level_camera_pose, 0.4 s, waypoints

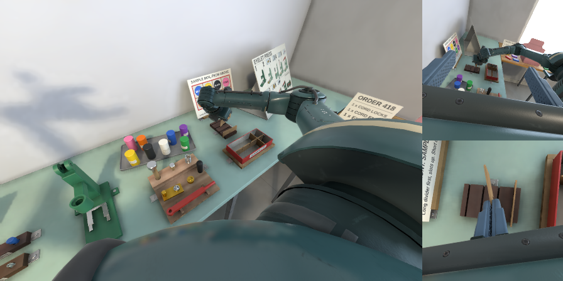R 60 420 576, 36 79 49, 81 0 -58, 2. L -399 37 210, 82 7 57, 57 -7 -82, 110. Base. Head -36 45. Camera 517, 0 70 71, 100 0 0
R515605394536579549581500442002 L400509302582507557557493418110 B500500500 E500500

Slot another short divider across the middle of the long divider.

R527604383511580558598500482000
